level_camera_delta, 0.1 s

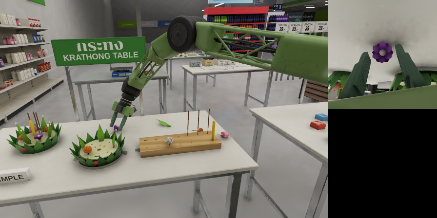R -279 473 940, -39 85 -35, 86 21 -46, 49. Base. Camera 490, -1 36 93, 100 3 0

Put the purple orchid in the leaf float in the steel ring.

R500500500500500500481 B500500500
